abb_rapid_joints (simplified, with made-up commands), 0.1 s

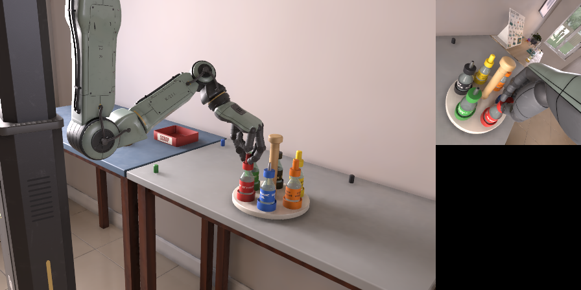R joints -6 -12 128 -37 -94 59, 449 -85 151, 9 -5 -100, 45 -89 9, 4, tips 20 44 148, 31 64 149, 6 70 150, -13 51 67. Torso joints 745. Base. Camera -277 -937 561, 56 77 -32, 82 -58 4
MoveAbsJ [-5.7,-11.7,127.6,-37.5,-94.2,59.3], v10, fine, tool0;
g_MoveTo 3.6;
Set_thumb [19.8,44.3,147.6];
Set_index [30.6,64.1,149.0];
Set_middle [6.0,69.9,149.5];
Set_ring [-13.3,51.4,67.2];
Set_torso [744.5];
Set_base [0.0,0.0,0.0];

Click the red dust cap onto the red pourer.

MoveAbsJ [-5.6,-11.7,127.6,-37.4,-94.1,59.4], v10, fine, tool0;
g_MoveTo 5.7;
Set_thumb [19.7,42.8,147.7];
Set_index [30.6,64.4,148.6];
Set_middle [6.0,71.6,149.6];
Set_ring [-13.3,50.2,67.2];
